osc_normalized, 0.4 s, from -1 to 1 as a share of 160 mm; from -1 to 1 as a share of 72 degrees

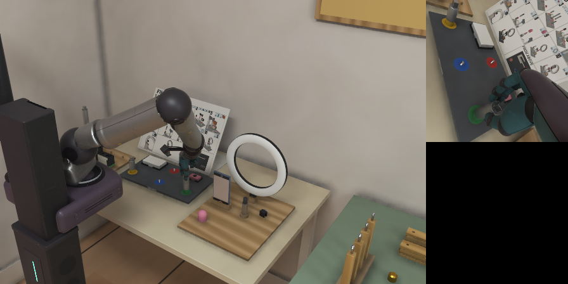R 476 -83 839, 0 0 -100, 68 74 0, 19, tips 17 27 124, 24 60 126, 7 63 126, -10 40 66, -22 39 59. Base. Camera -679 -1016 1781, 72 50 -47, 58 -81 2

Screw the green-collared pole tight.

[0.001, 0.001, 0.002, 0.000, 0.000, 0.000, 0.98, 0.014, 0.121, -0.038, -0.010, -0.047, -0.022, -0.005, -0.035, -0.025, 0.000, 0.002, -0.029, 0.006, 0.008, -0.022, 0.000, 0.000, 0.000]
